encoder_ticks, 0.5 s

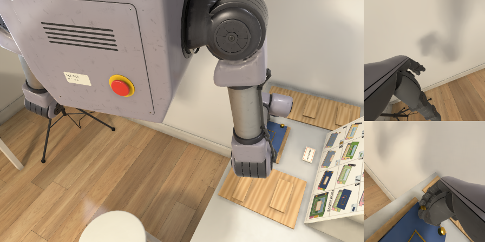R joints -8 12 90 18 -42 -8, 434 -338 780, 5 1 -100, 99 9 5, 7, tips 15 37 123, 22 59 125, 5 59 124, -12 43 57, -28 39 51. L joints 0 21 100 19 -62 4, 487 386 893, 0 0 -100, -100 0 0, 96, tips 15 12 123, 26 -105 124, 5 -106 125, -16 -106 122, -40 -102 103. Torso joints 644. Base. Camera -405 -270 1619, 65 23 -73, 28 -96 -5
1953,2188,3074,2247,1568,1957,7,15,37,123,22,59,125,5,59,124,-12,43,57,-28,39,51,2046,2288,3183,2264,1344,2094,96,15,12,123,26,-105,124,5,-106,125,-16,-106,122,-40,-102,103,644,0,0,2048

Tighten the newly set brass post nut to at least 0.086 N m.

1987,2054,2974,1682,1500,2668,0,22,77,99,19,36,114,5,38,113,-12,43,56,-28,40,50,2046,2287,3183,2263,1344,2093,96,15,12,123,26,-105,124,5,-106,125,-16,-106,122,-40,-102,103,644,0,0,2048
